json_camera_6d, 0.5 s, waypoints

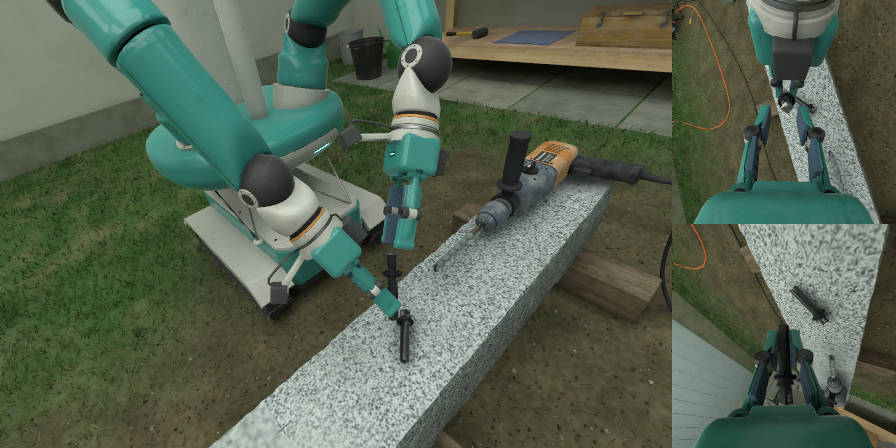R 70 109 470, 69 69 22, -22 -9 97, 13. L 86 17 461, -14 99 6, -22 -9 97, 34. Camera 762, -15 -78 -61
{"right": {"position": [0.070, 0.109, 0.470], "rotation": [-0.694, 0.715, -0.088, -0.220, -0.094, 0.971], "gripper": 0.013}, "left": {"position": [0.086, 0.017, 0.461], "rotation": [-0.964, -0.126, -0.234, -0.224, -0.087, 0.971], "gripper": 0.034}}

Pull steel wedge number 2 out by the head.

{"right": {"position": [0.055, 0.145, 0.469], "rotation": [-0.665, 0.563, -0.490, -0.572, 0.037, 0.819], "gripper": 0.000}, "left": {"position": [0.184, -0.032, 0.409], "rotation": [-0.973, -0.082, -0.214, -0.211, -0.049, 0.976], "gripper": 0.034}}
